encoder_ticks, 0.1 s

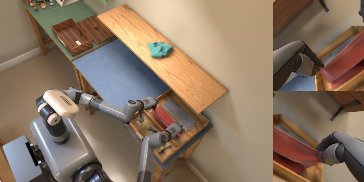R joints 17 32 -40 105 -9 -54 55, 625 -122 975, 37 2 -93, 93 7 37, 0, tips 17 59 118, 25 67 124, 6 69 124, -14 63 121. L joints 26 33 -53 104 -15 -65 72, 614 73 978, 38 0 -93, -93 -1 -38, 0, tips 11 -51 119, 24 -49 124, 6 -66 122, -13 -54 121. Torso joints 759. Base. Camera 42 -456 2259, 36 44 -82, 82 -57 5
2244,2414,1594,3239,1942,1428,2678,0,17,59,118,25,67,124,6,69,124,-14,63,121,2344,2424,1447,3228,1883,1311,2868,0,11,-51,119,24,-49,124,6,-66,122,-13,-54,121,759,0,0,2048

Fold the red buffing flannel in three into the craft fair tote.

2243,2413,1594,3238,1937,1430,2681,0,21,74,108,24,53,119,6,62,122,-14,65,121,2341,2425,1446,3229,1879,1312,2870,0,20,-70,109,22,-30,115,6,-64,121,-13,-54,121,759,0,0,2048
